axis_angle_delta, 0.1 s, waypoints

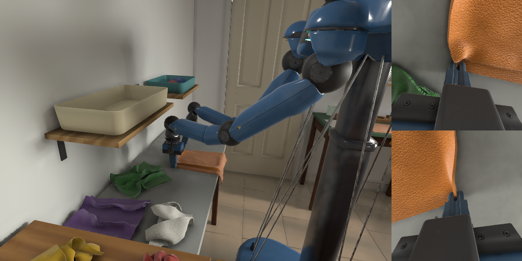R 601 -263 37, 22 19 -96, 97 0 23, 4. L 598 -70 15, 0 -6 -100, -100 0 0, 4. Base. Camera 280 887 577, 20 -92 -35, -97 -22 2

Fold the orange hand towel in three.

right position: 0.0 0.0 0.1; rotation: -0.32 -0.94 0.11 0.7; gripper: 0.6
left position: 0.0 1.0 1.2; rotation: -0.29 -0.96 0.00 7.1; gripper: 0.2
base: 0.0 0.1 0.0
